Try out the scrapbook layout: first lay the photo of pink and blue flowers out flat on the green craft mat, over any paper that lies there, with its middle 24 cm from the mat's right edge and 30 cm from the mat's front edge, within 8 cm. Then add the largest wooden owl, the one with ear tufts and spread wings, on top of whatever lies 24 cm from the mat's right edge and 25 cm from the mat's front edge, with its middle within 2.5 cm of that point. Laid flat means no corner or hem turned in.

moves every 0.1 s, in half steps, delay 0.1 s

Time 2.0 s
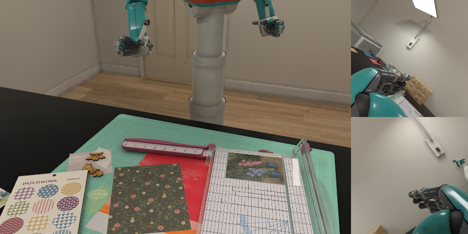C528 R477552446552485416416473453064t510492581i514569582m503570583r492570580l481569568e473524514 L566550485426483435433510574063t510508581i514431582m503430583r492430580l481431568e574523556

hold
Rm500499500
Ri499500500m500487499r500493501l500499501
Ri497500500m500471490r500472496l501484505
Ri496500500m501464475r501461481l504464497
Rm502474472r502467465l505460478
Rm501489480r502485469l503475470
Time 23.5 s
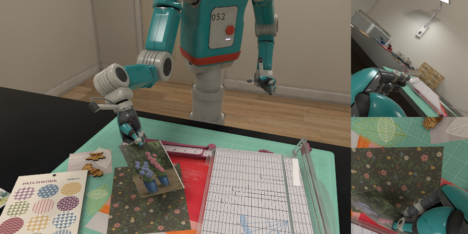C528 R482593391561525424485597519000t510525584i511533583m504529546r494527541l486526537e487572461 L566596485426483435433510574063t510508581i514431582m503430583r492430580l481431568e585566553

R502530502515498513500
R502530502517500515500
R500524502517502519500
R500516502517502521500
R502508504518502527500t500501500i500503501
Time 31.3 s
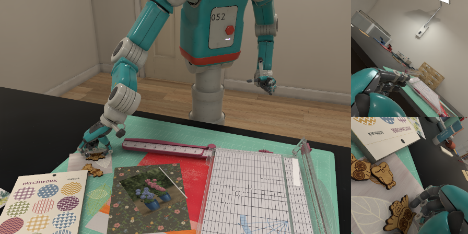C528 R452613412499600496401498484019t510511572i510550572m504529548r494526543l486526539e468567469 L566596485426483435433510574063t510508581i514431582m503430583r492430580l481431568e585566553

Ri500499500m500500501l500500501
Rt500504500i500497500m500500499r500501499l500500499
R496498498t501501500i500500501m500500501r500500501l500500501
R489498493
R487498493
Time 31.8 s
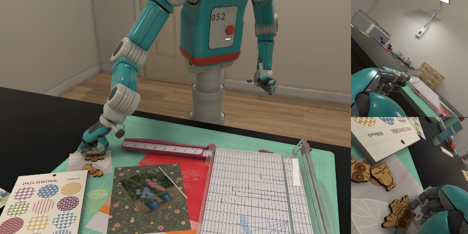C528 R451613411499600496401499484015t511514572i511549573m504529549r494526544l486526539e469567468 L566596485426483435433510574063t510508581i514431582m503430583r492430580l481431568e585566553

Ri500500499
hold
R500498502
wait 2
R500500502
R500502502t500505500i500496500
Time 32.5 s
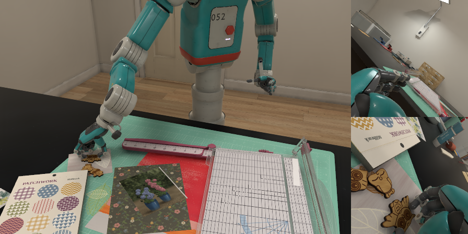C528 R449613410499600496401498484016t511513572i511549572m504529549r494526544l486526540e469567467 L566596485426483435433510574063t510508581i514431582m503430583r492430580l481431568e585566553

hold
Rt500504500i500497500
Rm500500499r500500499l500500499
Rt500503499i501496499m500500498r500500498l500500498
hold
Rt500504499m500500498r500500498
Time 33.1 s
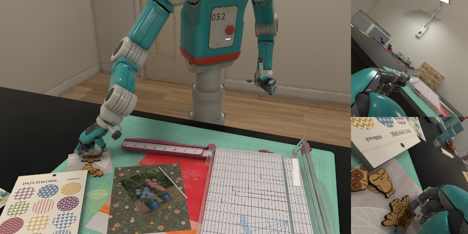C528 R450613410499600496401498484014t511515572i511547573m504529548r494526542l486526538e469567467 L566596485426483435433510574063t510508581i514431582m503430583r492430580l481431568e585566553

Rm500500498l500500498
hold
R500498502
R500494502
R500488502
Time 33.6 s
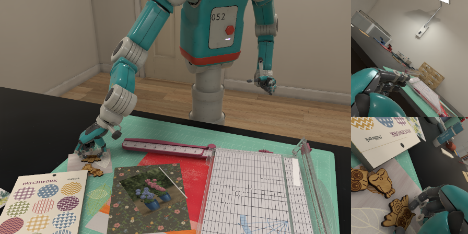C528 R450613410499600496401498484013t511515572i511547573m504529545r494526541l486526536e469566467 L566596485426483435433510574063t510508581i514431582m503430583r492430580l481431568e585566553

R500480502
R502476502
R502472502
R500478502
R500488504
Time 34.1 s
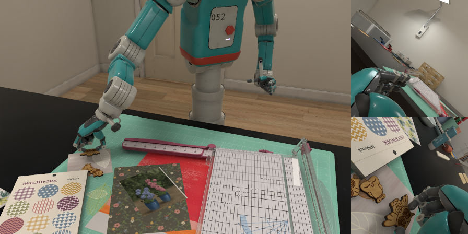C528 R450607410499600496401498484013t511515572i511547573m504529545r494526541l486526536e467565468 L566596485426483435433510574063t510508581i514431582m503430583r492430580l481431568e585566553

hold
R500498502
hold
hold
R523494490500494500500
R549490477500490500500
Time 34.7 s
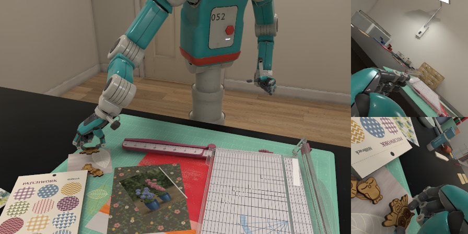C528 R451606409499600496402499482013t511515572i511547573m504529545r494526541l486526536e467566468 L566595485426483435433510574063t510508581i514431582m503430583r492430580l481431568e585566553

R568488467500486500500
R578490463500484500500
R580496463500484500500
R580500463498484500500
R580502461498484500500
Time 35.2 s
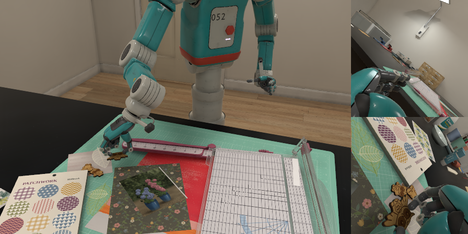C528 R472605400499600496405498469013t511515572i511547573m504529545r494526541l486526536e478567459 L566596485426483435433510574063t510508581i514431582m503430583r492430580l481431568e585566553

R578506461500484500500
R570512467500486500500
R556516474500488500500
R539522483500490500500
R523524490498492498500
